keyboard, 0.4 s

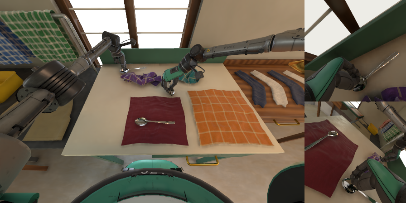R 89 419 384, 1 100 1, -100 1 -1, 0, tips 15 42 124, 24 51 125, 6 50 125, -10 41 61, -22 40 55. L -193 431 590, 5 98 -18, 21 -19 -96, 0, tips 15 -40 124, 24 -52 125, 6 -52 125, -10 -40 58, -21 -40 53. Base. Head 0 48. Camera 1301, 0 81 58, 100 0 0

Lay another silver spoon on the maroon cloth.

R> r5 s1 middle 0 1 1 L> r3 i1 ring -1 -1 0 little 0 -1 -2
